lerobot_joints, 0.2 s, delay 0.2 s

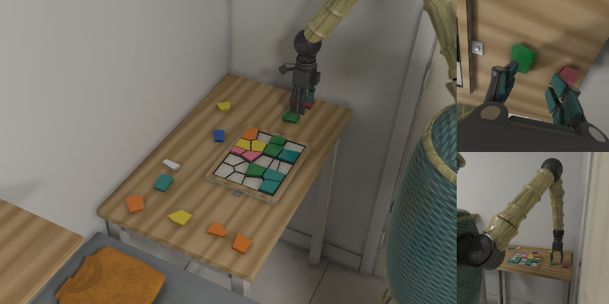R joints 143 20 -9 112 -21 -30 -6, 656 -423 54, -1 1 -100, 8 -100 -1, 64. Torso joints 636. Base. Camera 28 978 1173, 41 -63 -66, -84 -55 -1
{"j1.pos": 142.7, "j2.pos": 20.4, "j3.pos": -8.9, "j4.pos": 111.8, "j5.pos": -20.7, "j6.pos": -29.6, "j7.pos": -5.9, "grip.pos": 57, "t1.pos": 635.6, "forward.pos": 0.0, "left.pos": 0.0, "turn_left.pos": 0.0}

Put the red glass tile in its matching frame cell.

{"j1.pos": 141.8, "j2.pos": 25.0, "j3.pos": -12.0, "j4.pos": 107.5, "j5.pos": -22.3, "j6.pos": -31.0, "j7.pos": -9.9, "grip.pos": 57, "t1.pos": 635.7, "forward.pos": 0.1, "left.pos": 0.0, "turn_left.pos": 0.0}
